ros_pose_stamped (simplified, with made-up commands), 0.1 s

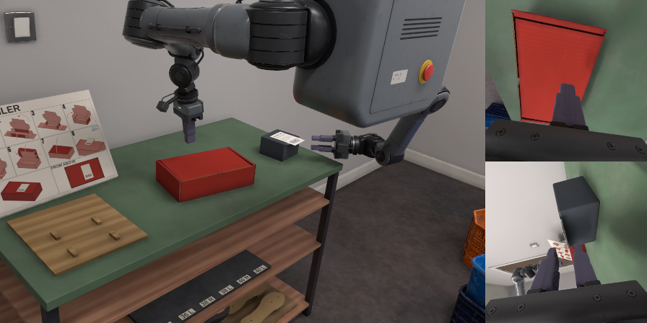R 438 -437 74, 73 68 -7, -8 -1 -100, 25. L 541 44 152, -1 -13 -99, 99 -11 0, 0. Base. Camera -528 834 707, 66 -63 -42, -66 -75 9
right_pose: {position: {x: 0.4382, y: -0.4365, z: 0.0741}, orientation: {x: -0.664, y: 0.306, z: -0.256, w: 0.632}}
right_gripper: {position: 0.0251}
left_pose: {position: {x: 0.5413, y: 0.0438, z: 0.1516}, orientation: {x: 0.745, y: 0.664, z: -0.050, w: 0.045}}
left_gripper: {position: 0.0000}
base: {forward: 0.0000, left: 0.0000, turn_left: 0.000}

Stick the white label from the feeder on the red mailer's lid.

right_pose: {position: {x: 0.4389, y: -0.4379, z: 0.0743}, orientation: {x: -0.665, y: 0.307, z: -0.256, w: 0.631}}
left_pose: {position: {x: 0.5414, y: 0.0425, z: 0.1515}, orientation: {x: 0.745, y: 0.664, z: -0.051, w: 0.046}}
left_gripper: {position: 0.0002}
base: {forward: 0.0001, left: -0.0001, turn_left: 0.000}
